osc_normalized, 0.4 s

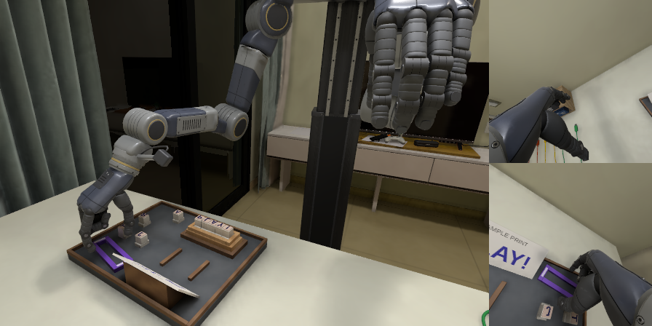R 540 -410 57, -1 0 -100, 92 -40 -1, 38, tips 15 10 125, 15 83 126, 7 44 74, -10 40 66, -21 39 59. L 583 34 353, 0 0 -100, -100 0 0, 96, tips 15 12 123, 21 -106 124, 4 -106 125, -13 -107 122, -28 -104 102. Base. Camera 910 -12 395, -90 -28 -34, -31 95 2

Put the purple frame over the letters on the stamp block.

[0.012, -0.018, -0.030, -0.002, 0.001, -0.008, 0.21, 0.000, 0.000, 0.000, 0.000, 0.000, 0.000, 0.000, 0.000, 0.000, 0.000, 0.000, 0.000, 0.000, 0.000, 0.000, 0.000, 0.000, 0.000, 0.000, 0.000, 0.000, -1.00, 0.000, 0.000, 0.000, 0.000, 0.000, 0.000, 0.000, 0.000, 0.000, 0.000, 0.000, 0.000, 0.000, 0.000, 0.000, 0.000, 0.000, 0.000]
